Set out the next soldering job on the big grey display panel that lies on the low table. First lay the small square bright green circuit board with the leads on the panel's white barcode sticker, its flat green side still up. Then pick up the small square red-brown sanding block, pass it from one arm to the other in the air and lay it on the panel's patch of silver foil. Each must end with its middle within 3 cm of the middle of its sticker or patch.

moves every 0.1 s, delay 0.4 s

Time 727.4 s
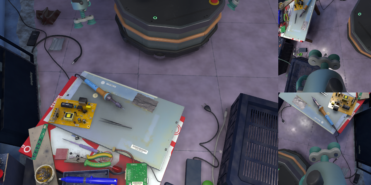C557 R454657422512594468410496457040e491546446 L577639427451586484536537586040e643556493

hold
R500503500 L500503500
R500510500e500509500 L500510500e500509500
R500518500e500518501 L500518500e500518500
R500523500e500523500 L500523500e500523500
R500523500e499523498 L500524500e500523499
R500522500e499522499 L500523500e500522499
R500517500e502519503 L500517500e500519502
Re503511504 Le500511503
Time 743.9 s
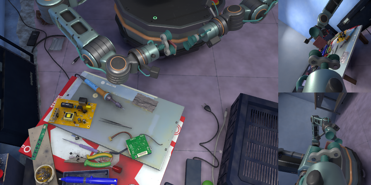C557 R524644389585497553529586458000e430642427 L540652397415509448486591538040e643613463

hold
R501500500502498497500
hold
hold
R500499500 L494500499500500500460
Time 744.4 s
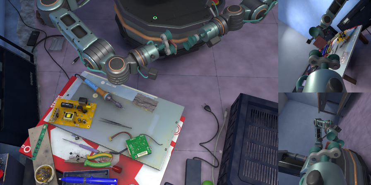C557 R524644389586492551531586461000e429644428 L540652397415509448486591538040e643613463

L487500497
L479501494501501501500
L474501492
L475501491
L480501492
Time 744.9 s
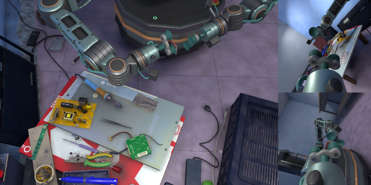C557 R525643389585491552532586461000e430645427 L538652397415509448486591538040e641613462

L488501495
L494500497
hold
L499500500501501499500
hold
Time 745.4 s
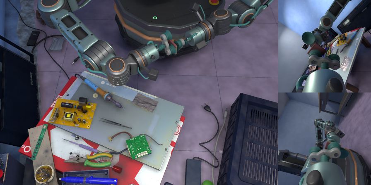C557 R525644389585491552532586461000e430645427 L527653393414509449486591539000e631616457

hold
R501500500500500499530
hold
hold
hold
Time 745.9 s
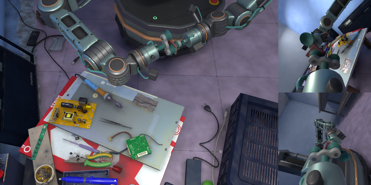C557 R524644389585492552532587461000e430645427 L526653392415507448484591538000e631617457

hold
hold
R500500500
R499500499
R493500496 L501502501502501497500
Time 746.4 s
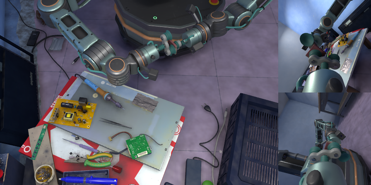C557 R525644389585492551532586461040e430645427 L526653392415506448483591538000e631617457

R485501491499500501500 L502506501502500497500
R478502487497501503500 L503512501504499495500
R474503485495502507500 L502519501506498493500
R474502486491503510500 L499524499508497490500
R478501490488503513500 L495527494510496488500
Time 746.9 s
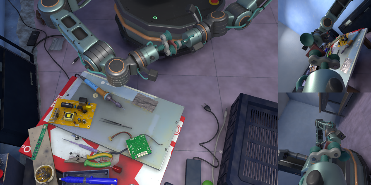C557 R523644388585491552533586461040e430645428 L526653393415507448484591539000e631617457

R482500493485504516500 L491529491511496486500
R483500494483505519500e501449505 L487533489513495485500
R483500495482506520500 L484535488514494484500
R483501496481505521500 L483536486514494483500
R483501495481505521500 L483535486515494483500
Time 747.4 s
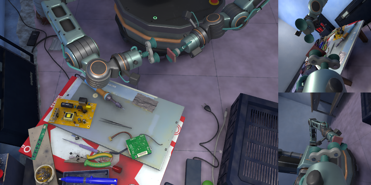C557 R510645382587513548516584448040e427626430 L525665391421523443492588547000e625616455

R484501495482505521500 L484534487515494483500
R484501495482505520500 L485532488513495485500e456514497
R485501496482505521500 L487528490510496488500e467524497
R485501495482505521500 L490524493508497491500e478528498
R485500495481505521500 L493520495e486528498
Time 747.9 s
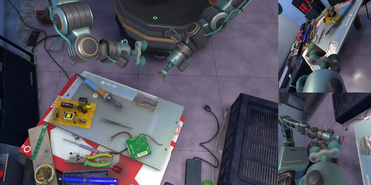C557 R502646379579555527483562424040e428605436 L517684384438554443506576565000e603617452

R485501495482505520500 L495516497504500497500e493526499
R484501495482505520500 L496513497e496525499
R485501496483505520500 L498511498e496520500
R487501496484505518500 L499507498e496514500
R490500497486504515500e500495504 L499505499e497508501
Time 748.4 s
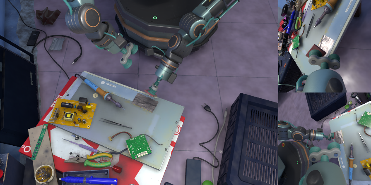C557 R493646376554584497458523412040e427594443 L511698379450568446512567573000e593632451

R493501498490502510500e499501500
R496502498495501506500e500502498 L500502500
R498500499498501503500e501501498
hold
hold
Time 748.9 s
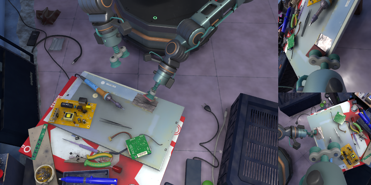C557 R487647375526592470450486415040e427590446 L510701378451568446512566574000e593638451

L501502502
L502502503
L502503504
R500501500
L501501501
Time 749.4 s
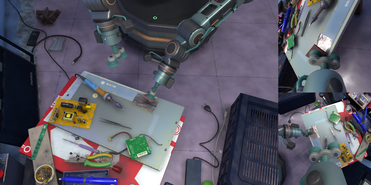C557 R485647374521591465449480416040e427591446 L510701378451568446512566574000e593638451

hold
hold
hold
L500500501
L500501501
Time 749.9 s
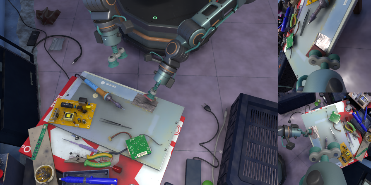C557 R485647374521591465450480416040e427591446 L511702379451568446512567574000e595639451

L500502500
L500500500500500500500
L500500500502501499500
L500500500503501499500
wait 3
L501500501503501498530
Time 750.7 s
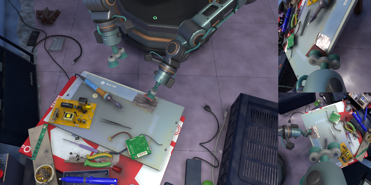C557 R485647374521591465449480416040e427591446 L511702379450567445511567573000e595639451

L501500501504502498500
hold
hold
hold
hold
L501499501
